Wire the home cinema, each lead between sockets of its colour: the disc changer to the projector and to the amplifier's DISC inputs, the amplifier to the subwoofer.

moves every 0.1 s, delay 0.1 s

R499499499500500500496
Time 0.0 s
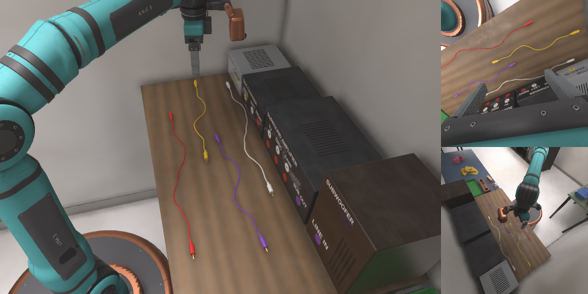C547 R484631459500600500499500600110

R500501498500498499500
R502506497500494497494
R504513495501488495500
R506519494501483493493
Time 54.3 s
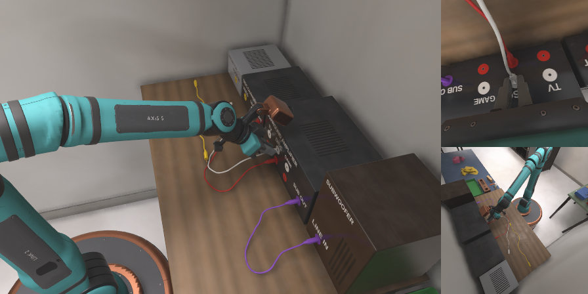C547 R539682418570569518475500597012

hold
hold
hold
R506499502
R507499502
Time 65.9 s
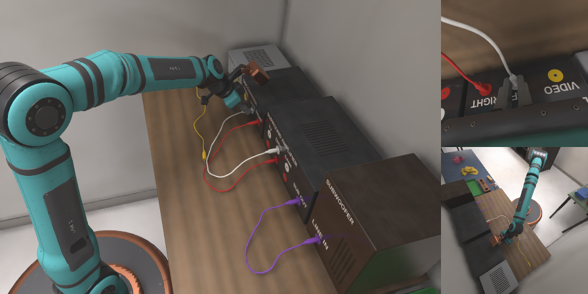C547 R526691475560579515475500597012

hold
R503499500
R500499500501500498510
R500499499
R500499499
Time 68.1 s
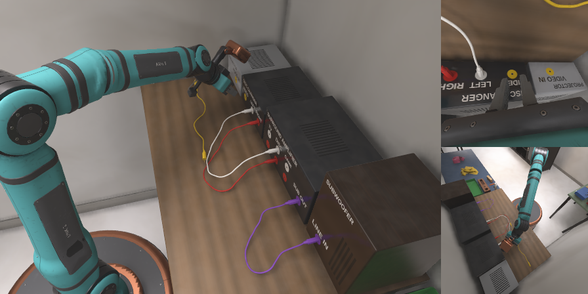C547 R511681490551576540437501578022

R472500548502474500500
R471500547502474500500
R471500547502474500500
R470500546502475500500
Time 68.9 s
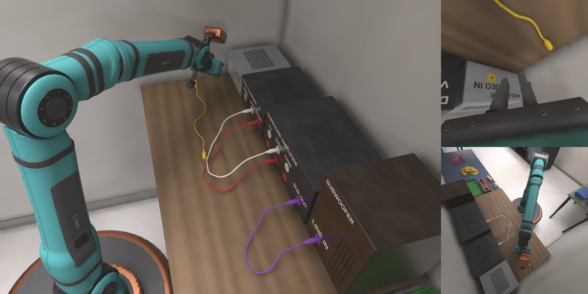C547 R494682519524575562406500535022

R463503527502474500500
R462509516502474500500
R463516507502475500500
R470523503502479501500
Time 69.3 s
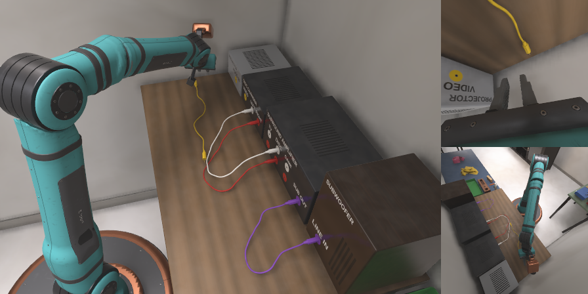C547 R484683528507574567400501509022

R479525503501483501500
R488519503
hold
hold
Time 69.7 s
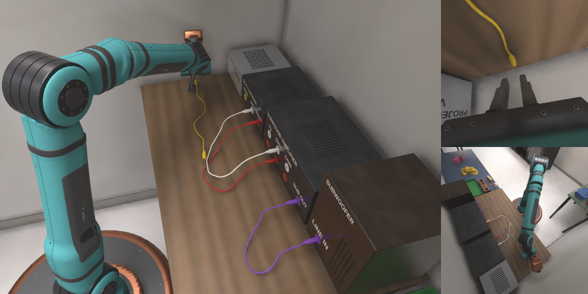C547 R477690529493573568401500489022

hold
hold
R499508502
R499516504501499500500
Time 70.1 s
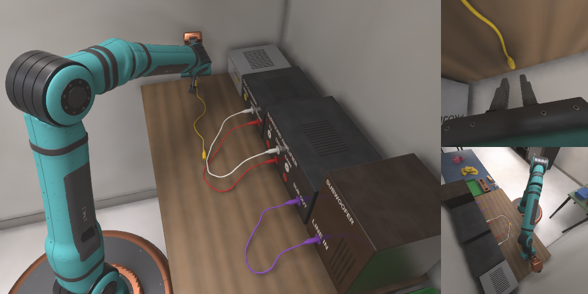C547 R476691530491573568401500487022

R498523505
R499523505
R498521503
R499518501
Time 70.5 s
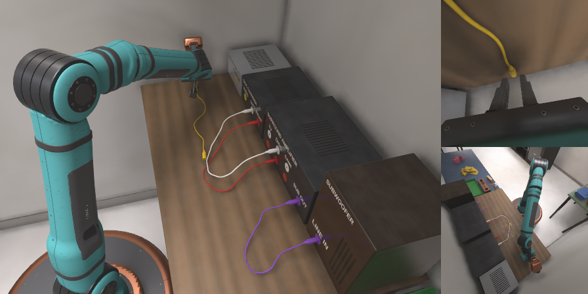C547 R476698531491572568401500487022

R499512500
hold
hold
hold
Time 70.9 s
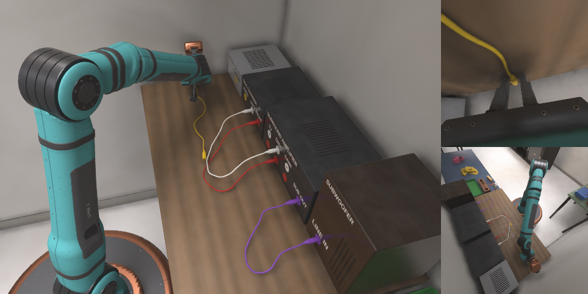C547 R476702532491572569401500487022

hold
R499500499499500500478
hold
hold
hold
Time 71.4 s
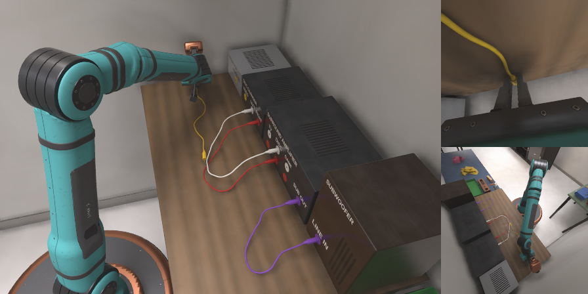C547 R476702532491572568401500487011

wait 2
R499488499
R499474499
R500453499500501500500
R501436498501503500500
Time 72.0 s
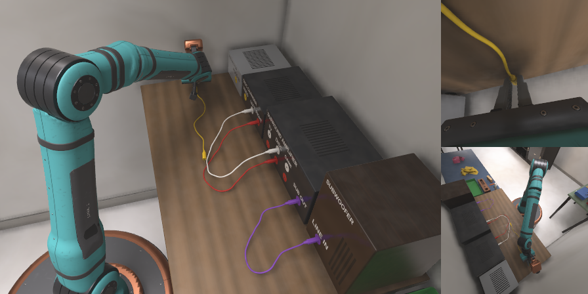C547 R476698532491573568401500487011

R504428497501508500500
R507426496500513499500
R510436495500519499500
R513448494500523499500
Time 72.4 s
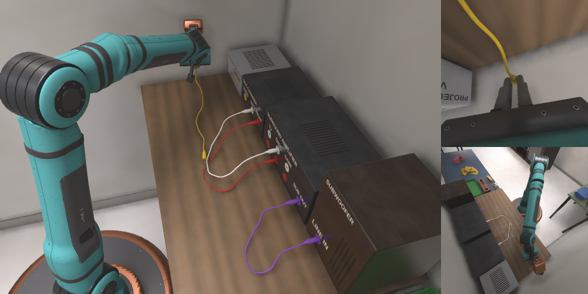C547 R477678531496573568400500495011

R515463493501526500500
R516474493501527500500
R516482492501528500500
R515488492501528499500
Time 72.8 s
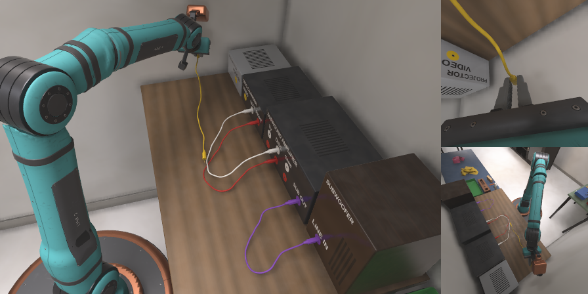C547 R482667529514573567402500521011

R515491492501527499500
R515494491501527499500
R515497491500527500500
R514500491500528500500
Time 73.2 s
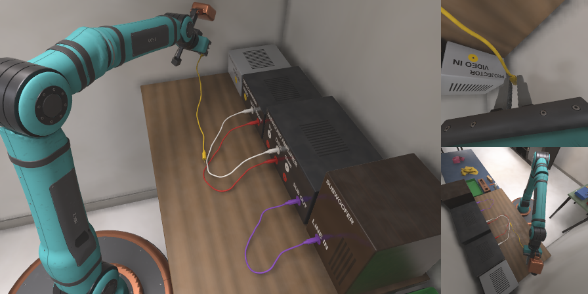C547 R487665527533572561412500548011

R514502491500528500500
R514504490500528499500
R514507490500527499500
R513509490500527499500
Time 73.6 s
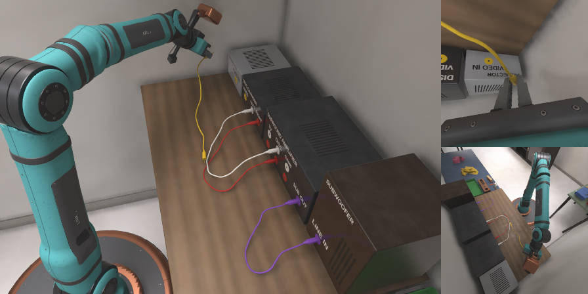C547 R491666524548573549429500571011

R514512490500528499500
R514514490500528500500
R515516490500527499500
R517519491500526499500
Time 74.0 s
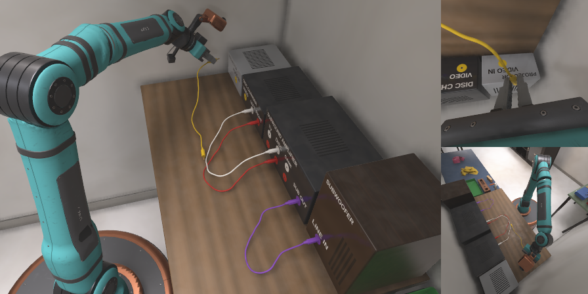C547 R495670521560573533452500588011

R519521494500521499500
R519522497500516500500
R515517499
R508510499500505500500
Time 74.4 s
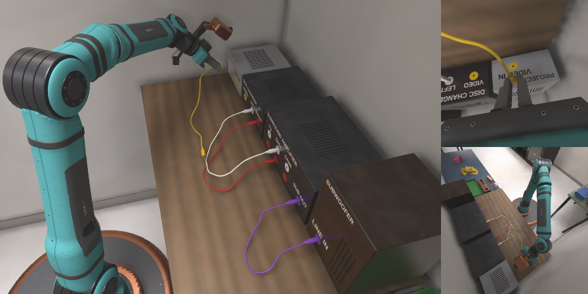C547 R501677520566572519472500596011

hold
hold
hold
hold
R501509500
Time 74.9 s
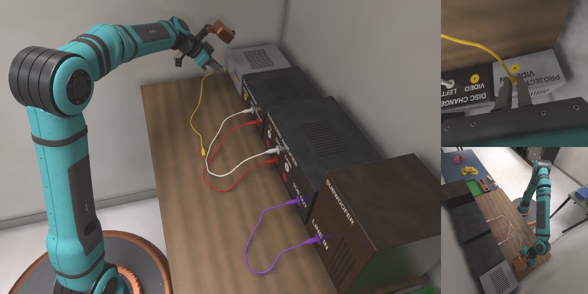C547 R503679520567572517475500597011

R503521500
R505532501
R507535502
R509529502
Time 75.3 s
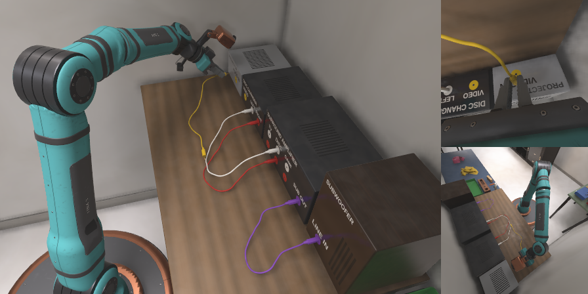C547 R504685520567572517475500597011

R512520503
R513510503
R514504503
R513501503
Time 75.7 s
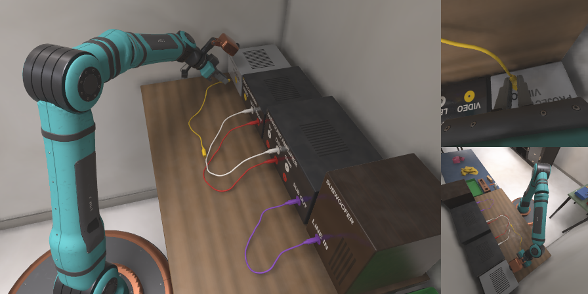C547 R507692521567572517475500597011

R513499503500500499500
R511498502
R510498502
R509498502
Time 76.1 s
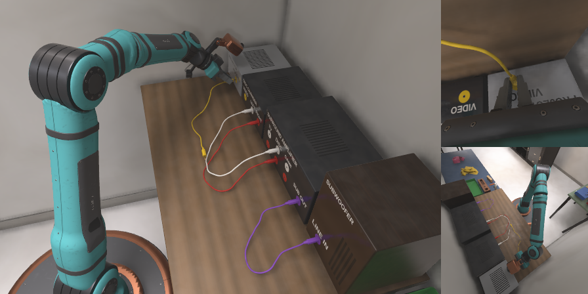C547 R511692522567572517475500597011

R510498502
R510499502
R511499503
hold
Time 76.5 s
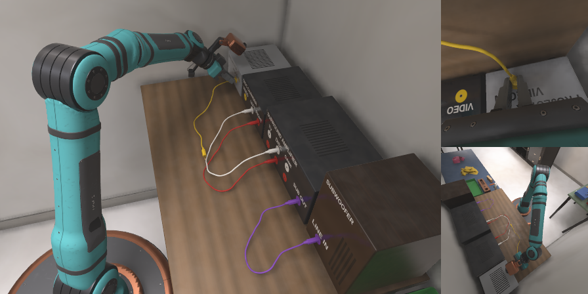C547 R514692523567572517475500597011

hold
hold
R504499501
R501499500501500498510
R500499499
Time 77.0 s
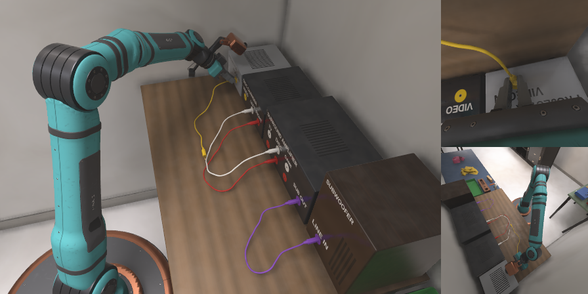C547 R514692523566573517475501597011

R499499499
hold
hold
hold
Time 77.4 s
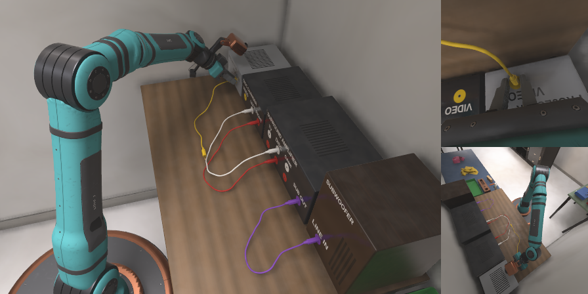C547 R514692523567572517475500597021

R499498499
hold
hold
R494488498
R489478495500501500500
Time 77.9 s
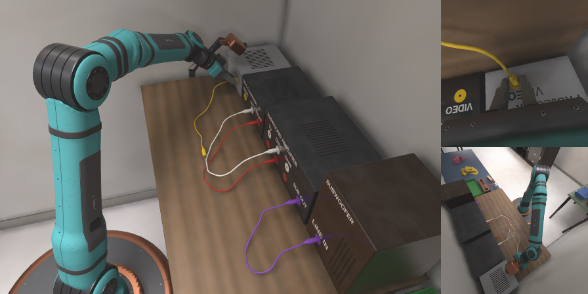C547 R514692523567572517475500597021

R482469485500505500500
R479468474500511501500
R479476464500517501500
R482485457500522502500
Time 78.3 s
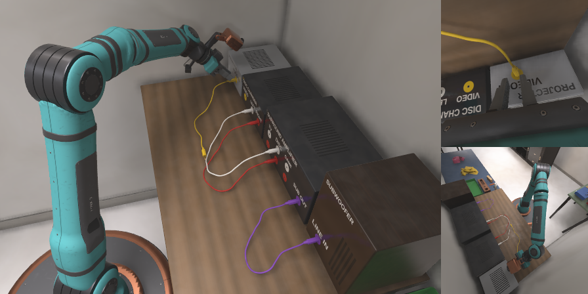C547 R510685520568572514479500598021

R486492454500524502500
R488496452500526502500
R489498452500526502500
R489499452500527502500
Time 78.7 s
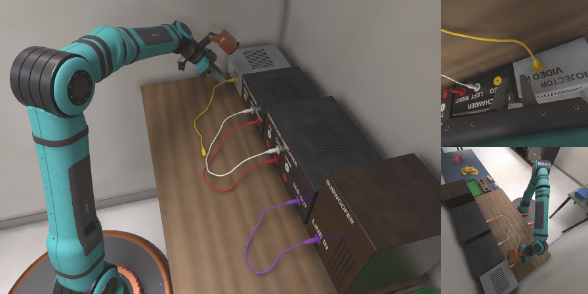C547 R505682507568573499502500600021

R489500452500527502500
R489501452500527502500
R488500452500526502500
R488500452500526502500
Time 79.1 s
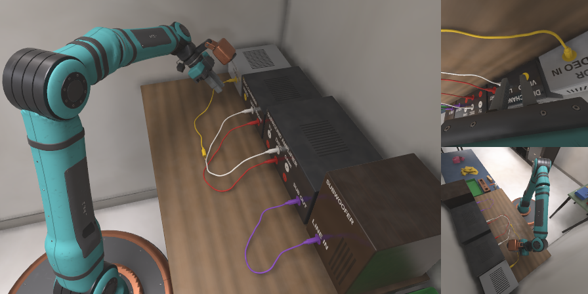C547 R502682493564575481529499596021

R488500453500526502500
R488501453500527502500
R488501453500527502500
R488501453500527501500
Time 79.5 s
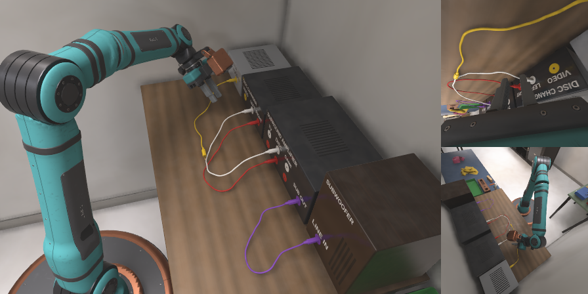C547 R498683479555576466554499584021

R487500453500527501500
R487501454501527501500
R487501454501526502500
R487502454501526502500
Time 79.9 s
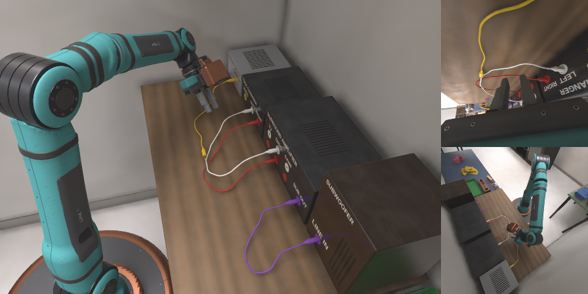C547 R494683465543577453575499566021

R487503454501526502500
R487504454501526501500
R487508454501526501500
R488512454501525501500
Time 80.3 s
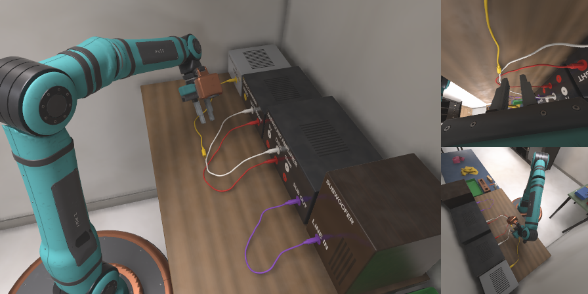C547 R490684451527579444590500544021

R490517460501521501500
R493520469501515500500
R496516481
R498509489500504500500
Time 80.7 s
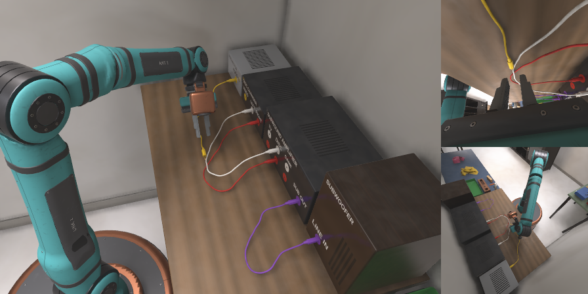C547 R487689439513580441598500521021

hold
hold
R499499499
hold
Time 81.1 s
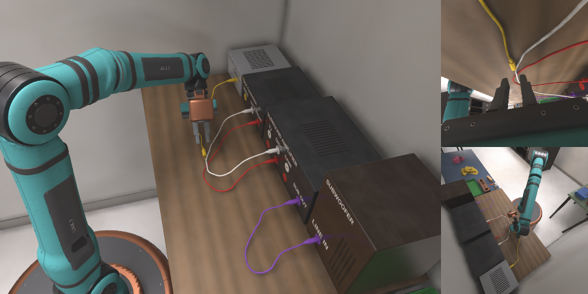C547 R487692436511579440598500518021

R499500499
R500507497
R501515495
R501521494
R501523494500499500500
R500521495
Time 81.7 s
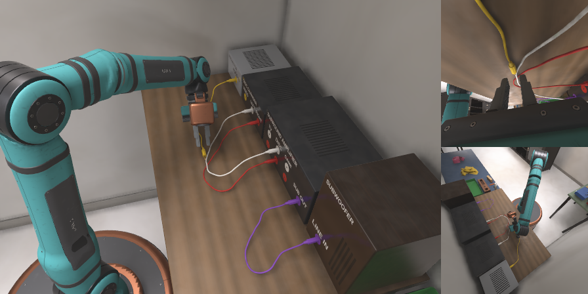C547 R487695435511579440598500518021

R500518497
R499512498
R499506499
hold
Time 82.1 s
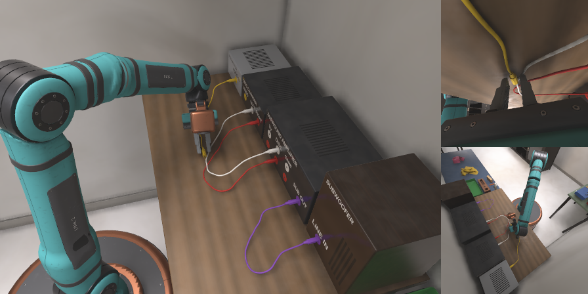C547 R487701435511579440598500519021

R499502499500500500479
hold
hold
hold
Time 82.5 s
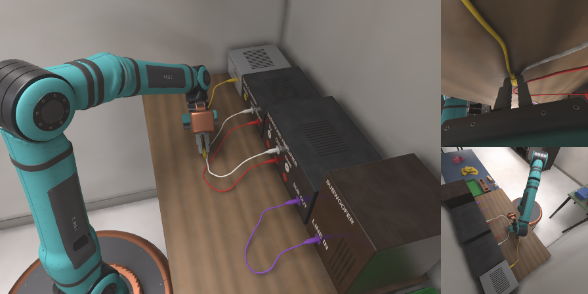C547 R488701435512579440598499519012

hold
hold
R499494500501496501500
R500486502501492501500
R503477507501485501500
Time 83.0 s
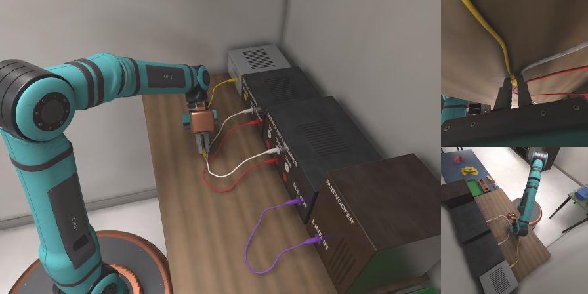C547 R488701435513579440598500520012

R506471513500480500500
R508470520500477500500
R509472524500475499500
R510475527500475499500
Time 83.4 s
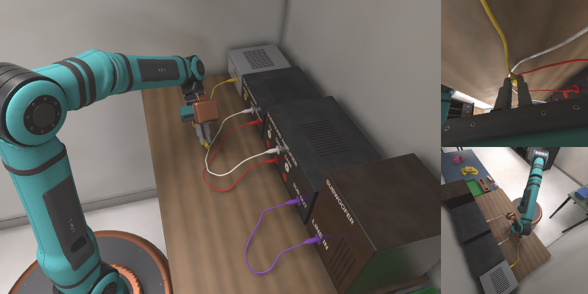C547 R489693439523580444592500539012

R510477529500474499500
R511479531500474500500
R511480532500474500500
R511481533500474500500
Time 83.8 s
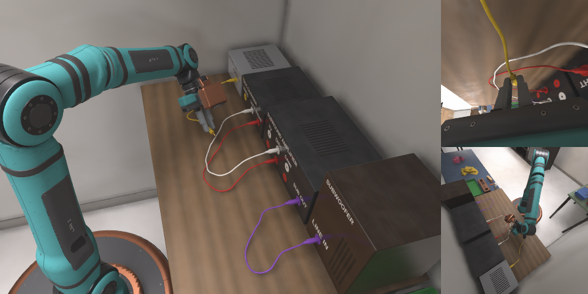C547 R493687448538579452578501562012

R511482534501474499500
R511483534501474499500
R510483535501474499500
R510483536500474499500
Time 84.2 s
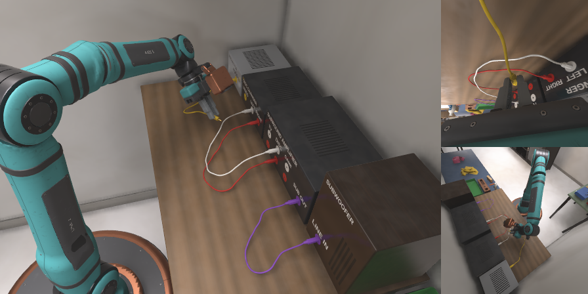C547 R497682458549579464559500581012

R510483536500474500500
R510484535500474500500
R510484535501474500500
R510485535501474500500
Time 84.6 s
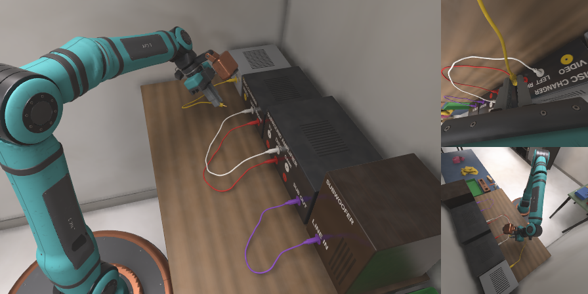C547 R500677469557579478534501594012

R510486534501474499500
R511487534501474499500
R511489533501474499500
R512492532501474500500
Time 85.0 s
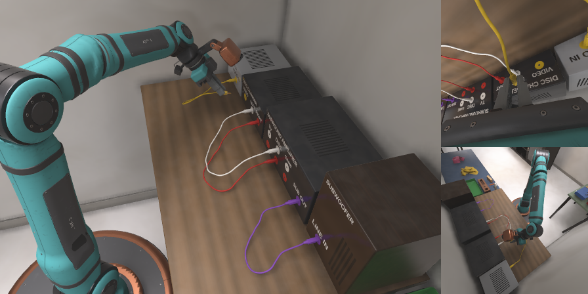C547 R504673480561579495508501600012

R513496530501475500500
R513501524501478500500
R512504517501483500500
R508504509501489499500
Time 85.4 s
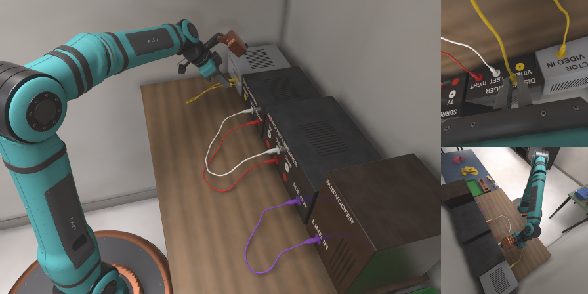C547 R508673489560579510482500598012

hold
R501500501
hold
hold
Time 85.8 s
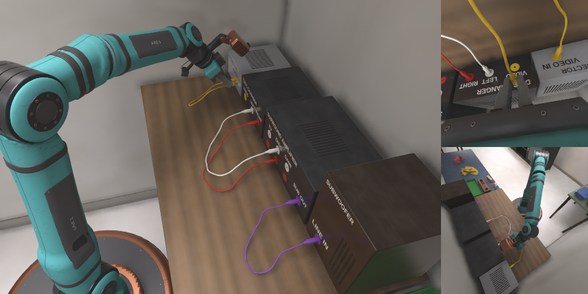C547 R510674491559579515475500597012

hold
R500511499500500501500
R502523500
R503536500
R504541501500500501500
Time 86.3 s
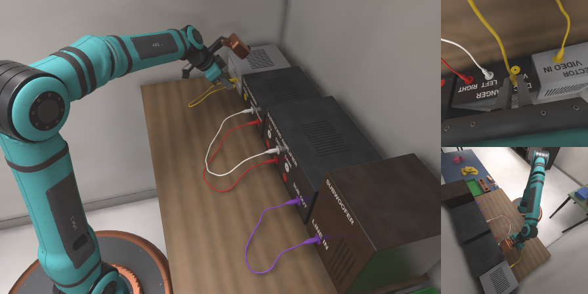C547 R510678491559579515475500597012

R506536501
R509528501
R512517502
R514508503
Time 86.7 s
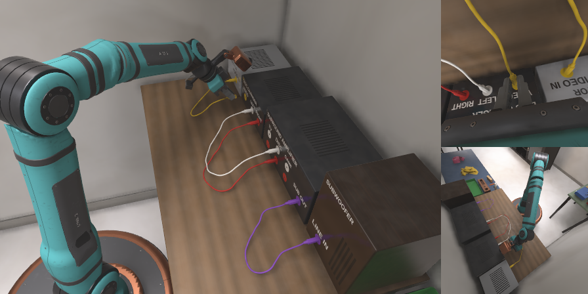C547 R512689492558580515475500597012

R514503503
R514499503500500500500
R512498503
R511498503
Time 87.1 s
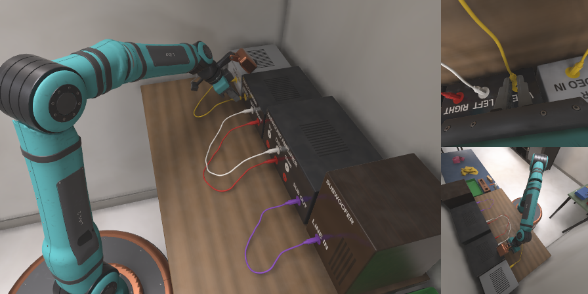C547 R517691493558580515475500597012

R510499502
R510499502
R511499502
R511499502
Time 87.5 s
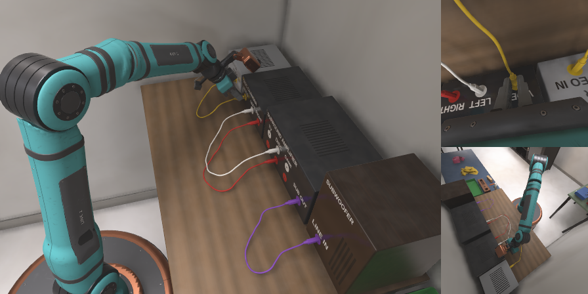C547 R519690493558580515475500597012

hold
R509500502
hold
hold
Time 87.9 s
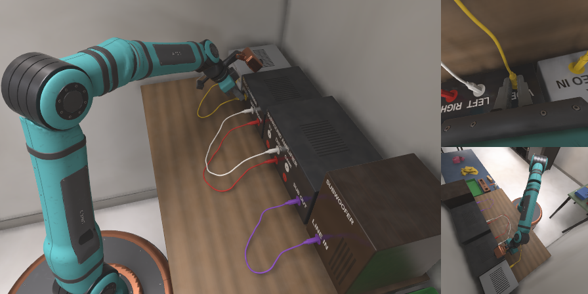C547 R521691494557581515475500597012

hold
R502499500
R500499500500500499510
R500499500500500499509
hold
